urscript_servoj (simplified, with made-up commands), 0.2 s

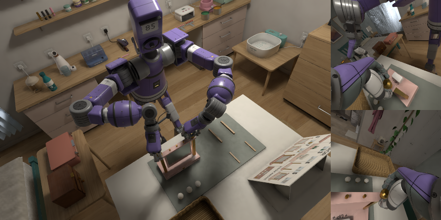R joints 134 59 -113 126 61 -88 102, 475 -251 248, 0 0 -100, 82 -57 0, 30, tips 16 24 124, 25 69 126, 6 69 125, -10 42 58. L joints 111 15 -85 71 120 -77 -65, 490 -62 246, 1 1 -100, 47 89 1, 31, tips 14 -24 124, 24 -70 125, 6 -69 125, -10 -41 62. Torso joints 461. Base. Camera 935 -371 1087, -60 26 -75, 55 82 -15
right: servoj([2.3459, 1.0368, -1.9645, 2.1959, 1.0572, -1.5284, 1.7786])
right: rq_move(175)
right: set_thumb([0.016, 0.024, 0.124])
right: set_index([0.025, 0.069, 0.126])
right: set_middle([0.006, 0.069, 0.125])
right: set_ring([-0.010, 0.042, 0.058])
left: servoj([1.9457, 0.2551, -1.4905, 1.2329, 2.0939, -1.3421, -1.1275])
left: rq_move(173)
left: set_thumb([0.014, -0.024, 0.124])
left: set_index([0.024, -0.070, 0.125])
left: set_middle([0.006, -0.069, 0.125])
left: set_ring([-0.010, -0.041, 0.062])
set_torso([0.461])
set_base([0.000, 0.000, 0.0000])

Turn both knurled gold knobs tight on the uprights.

right: servoj([2.3625, 1.2105, -1.9527, 2.2294, 1.0548, -1.2384, 1.2817])
right: rq_move(173)
right: set_thumb([0.016, 0.023, 0.124])
right: set_index([0.024, 0.069, 0.126])
right: set_middle([0.006, 0.070, 0.125])
right: set_ring([-0.010, 0.041, 0.063])
left: servoj([2.0233, 0.3979, -1.5926, 1.5125, 1.9564, -1.0167, -0.5828])
left: rq_move(174)
left: set_thumb([0.015, -0.024, 0.124])
left: set_ring([-0.010, -0.041, 0.066])
set_torso([0.457])
set_base([0.000, 0.000, 0.0001])
